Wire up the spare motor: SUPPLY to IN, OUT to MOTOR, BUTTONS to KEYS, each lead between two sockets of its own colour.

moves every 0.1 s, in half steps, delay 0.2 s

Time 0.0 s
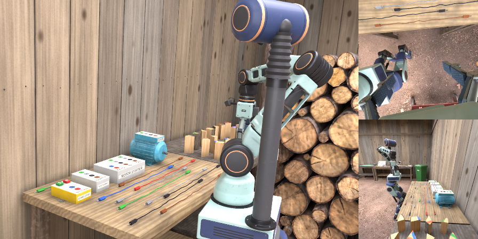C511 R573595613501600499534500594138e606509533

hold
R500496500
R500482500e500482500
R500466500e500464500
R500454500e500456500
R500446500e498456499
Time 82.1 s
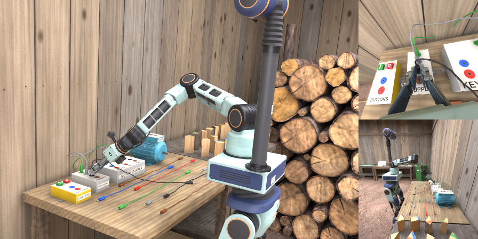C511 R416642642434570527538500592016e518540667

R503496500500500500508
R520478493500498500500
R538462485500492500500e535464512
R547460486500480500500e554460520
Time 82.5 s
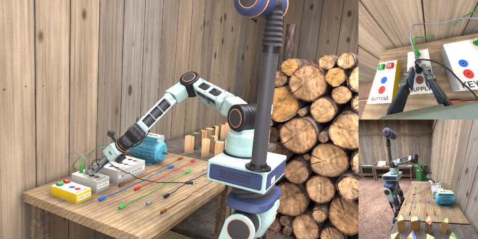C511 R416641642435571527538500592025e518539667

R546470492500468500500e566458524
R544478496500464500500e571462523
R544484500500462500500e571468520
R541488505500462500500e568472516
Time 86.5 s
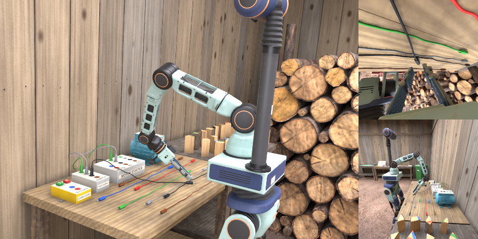C511 R522650672573567509488500599031e490529624

hold
hold
R500508500501498504492
R497514500500496507500
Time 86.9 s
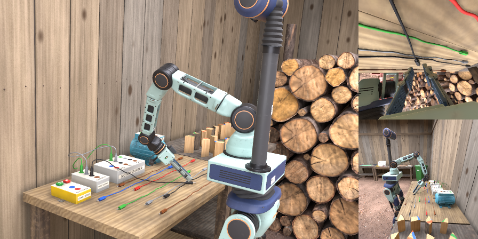C511 R522651672573568509488500599031e490529624

R497518500499496506500
R498520501
R500514500500500503500
R500506500
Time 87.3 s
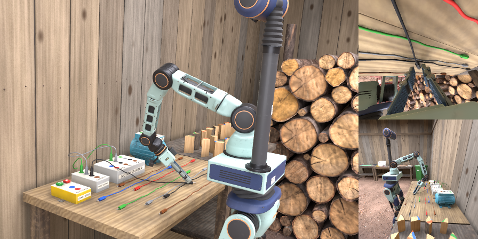C511 R521654672570570511485500599023e490529624

hold
R500502500500500500483
hold
hold
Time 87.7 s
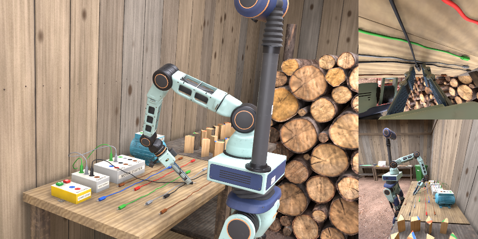C511 R521655672570571511485500599023e490529624

hold
hold
hold
R499496498
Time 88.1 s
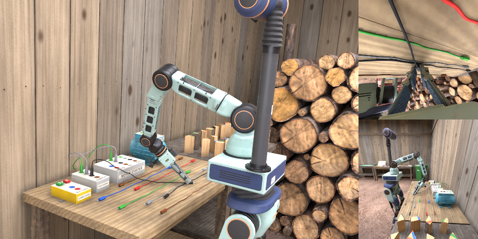C511 R521655672570571511485499599013e490530624

R499470498
R498442501499502506500e520446486
R492428503497508517500e539420496
R484426502497514527500
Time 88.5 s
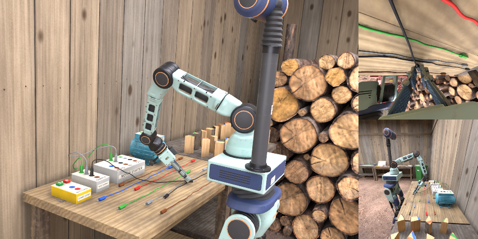C511 R521651672569571511485500599013e491527624

R472438503498518531500
R461450504498518531500
R451460503498518531500
R445468505500518532500
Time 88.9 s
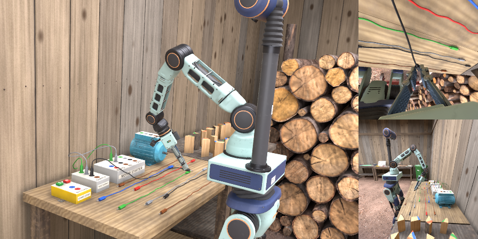C511 R517637672554584503496499600013e502509624

R440476506502518533500
R437482505502518533500
R434486508504518534500
R433488506504518534500
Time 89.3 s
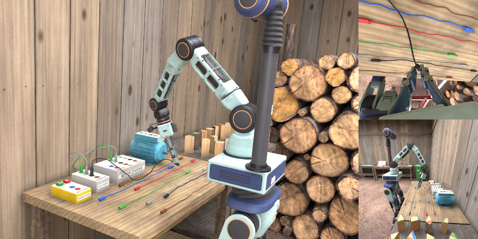C511 R504630673532595497510500600013e512499626

R435488505506518533500
R437486505506520533500
R436486504509518533500
R436486507510518532500
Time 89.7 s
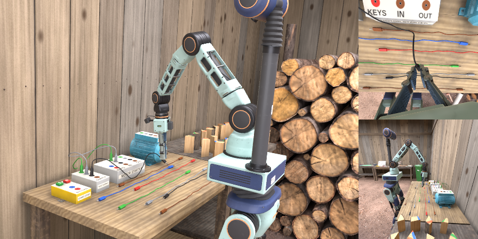C511 R490628675508600499523499597013e519494627

R436486507510518532500
R436488507510518532500
R436488507513518532500
R435486505515518531500
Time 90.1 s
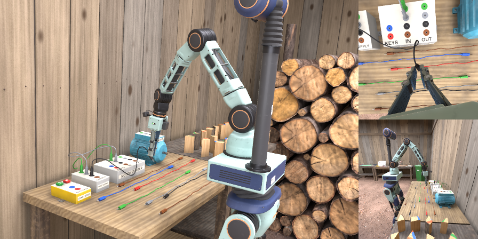C511 R476625676484599507537499593013e524490627

R437488508514518530500
R437492511514516530500
R434498518517514530500
R436504521519510530500
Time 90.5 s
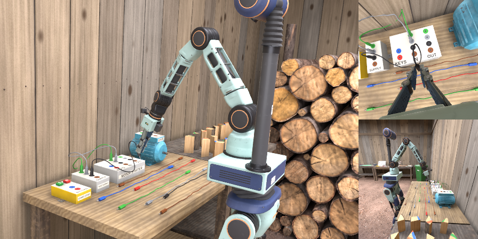C511 R462623677464591521549499587013e527489628

R441510525518504529500
R447516528516500526500
R453524527511500519500
R462532520507500513500
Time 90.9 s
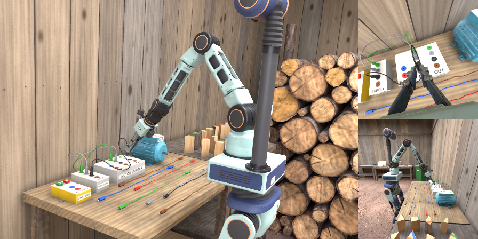C511 R449624682449578535555499584013e530494641

R480532510
R493526505
R500514500
hold
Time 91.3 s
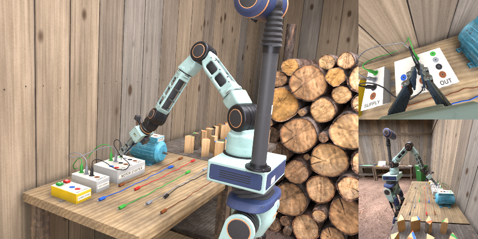C511 R442631685443573538555499584013e528504653

hold
R500500500
hold
hold
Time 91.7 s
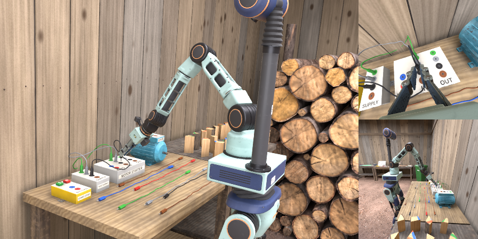C511 R442632685443573538555500584013e528506654

R501504502498500504500
R502504503496500508500
R501508502
R500512500
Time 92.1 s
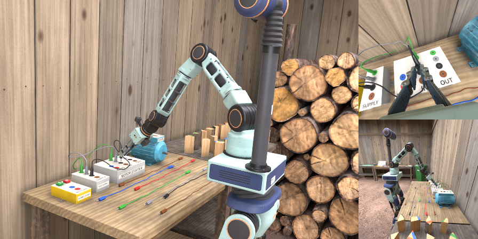C511 R442632686441572537555501584013e529506655

R497516500
R500522500
R501528502e503528525
R501530502498500501500e503530525
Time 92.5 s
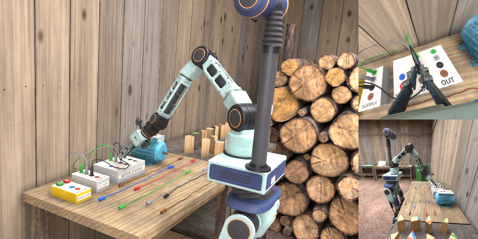C511 R442634686440571536555503584013e530509658

R501536502
R503542500498500497500
R503544500
hold
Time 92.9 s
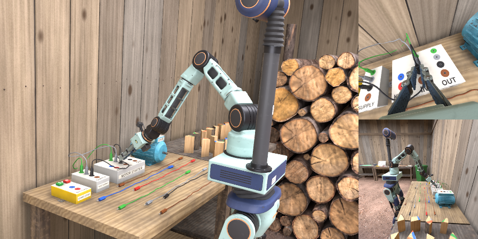C511 R442637686437568538554503584013e531514662

hold
hold
R501514502
R503502500494500492510
R503498500
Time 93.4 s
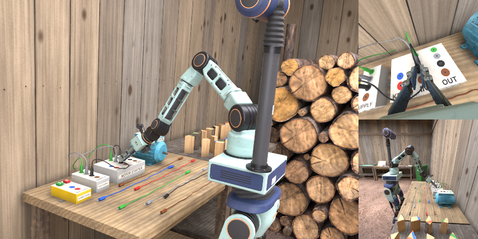C511 R442639685437568538554503584013e530516663

R501498502
hold
R503496498500500500511
R521478488
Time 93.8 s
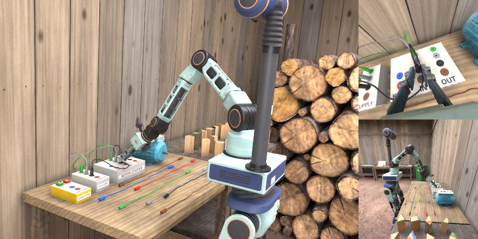C511 R442639686440571536554503584023e530513661

R543456477498500497500
R563442475492500489500
R579440483485498479500
R588452506482494471500
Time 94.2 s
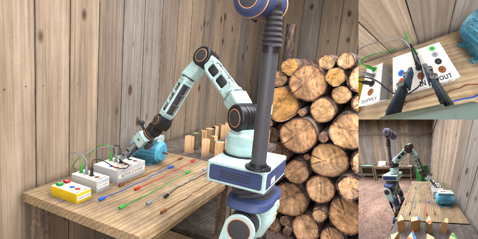C511 R445635684440571536554503584034e533507659

R586470527482488471500
R576484537483478473500
R565490539487472475500
R560494539491470477500
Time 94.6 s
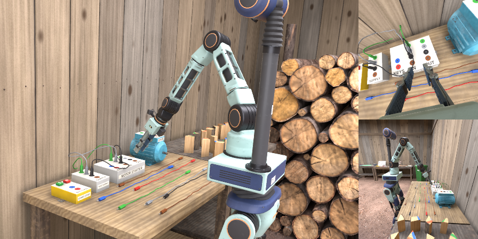C511 R465623684453585524551504586034e542491646

R556494536494468477500
R554496535495468479500
R554496538496468478500
R551496537496468478500
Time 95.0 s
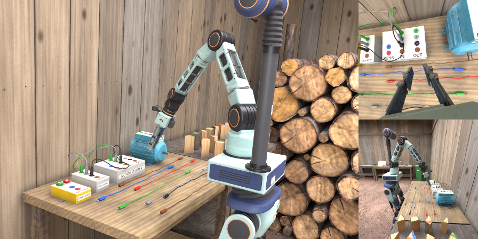C511 R478622692465593508531504595034e546491647

R551496540498468477500e486516515
R547498542499468478500
R544496545501468477500
R544498547503470476500
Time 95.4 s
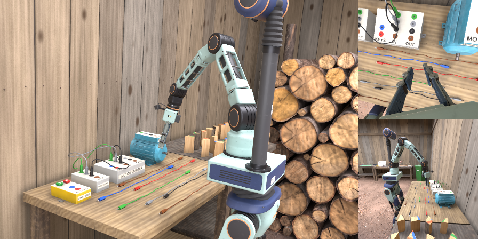C511 R489621700480598498508504600034e545494651

R538498549504468478500
R534500552506468478500
R534500554508470480500
R531500557508470480500
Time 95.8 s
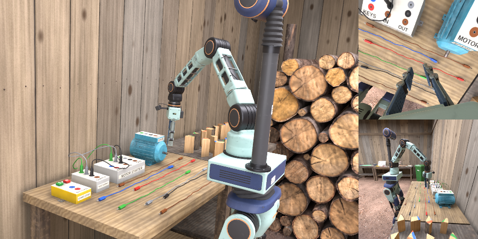C511 R499620711498600496484503599034e542499655

R526502557509468479500
R522502558512468479500
R520502559513468481500
R517504562513468481500
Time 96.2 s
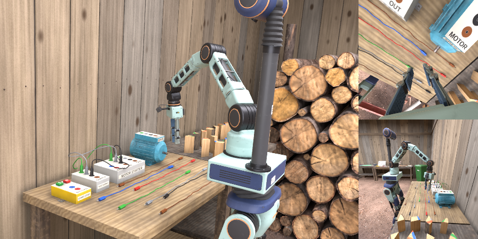C511 R505620721511599501464503593034e538504659

R513504562514468482500
R511504563516468484500
R510504562517468486500
R508504563517468486500
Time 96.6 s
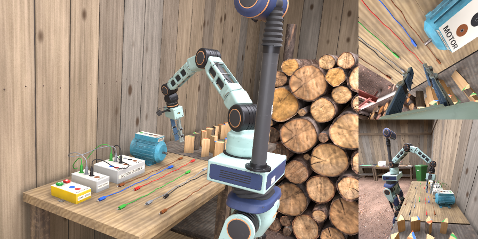C511 R509620736525595516440502580034e534510661

R509506565520468486500
R508512563521468488500
R507518561519468489500
R506528557519468489500
